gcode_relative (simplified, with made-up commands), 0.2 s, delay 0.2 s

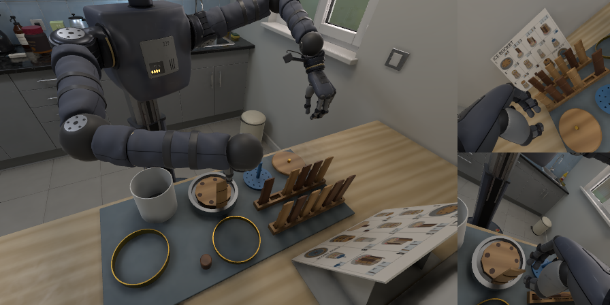R 528 -77 1069, -3 3 -100, -74 67 4, 17, tips 15 31 124, 24 63 125, 7 63 125, -10 40 66, -21 39 60. L 569 293 1142, 0 0 -100, -94 35 0, 17, tips 15 -31 124, 24 -63 126, 6 -63 126, -10 -40 66, -22 -39 60. Base. Camera 802 -388 1530, -50 55 -67, 72 70 5

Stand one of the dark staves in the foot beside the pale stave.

T1 G91 G1 X8.6 Y10.7 Z2.1 A-0.2 B-0.1 C-15.8 S16.8
T2 G91 G1 X0.0 Y0.0 Z0.0 A0.0 B0.0 C0.0 S17.3
